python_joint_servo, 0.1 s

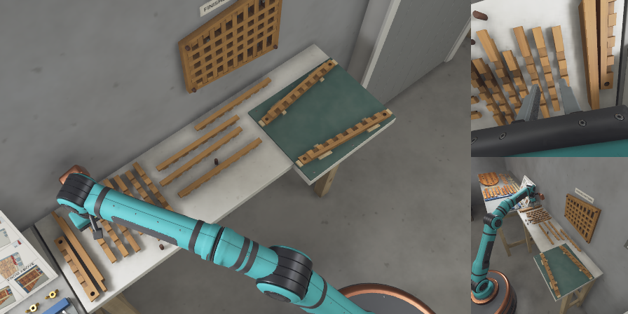R joints -25 33 53 0 93 32, 886 392 103, 0 0 -100, 12 99 0, 32. Camera 268 433 1419, 33 -32 -89, -70 -71 -1
arm.servo_j([-0.445, 0.581, 0.924, -0.003, 1.628, 0.567])
arm.gripper.move(0.032)

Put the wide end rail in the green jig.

arm.servo_j([-0.484, 0.661, 0.781, -0.003, 1.694, 0.597])
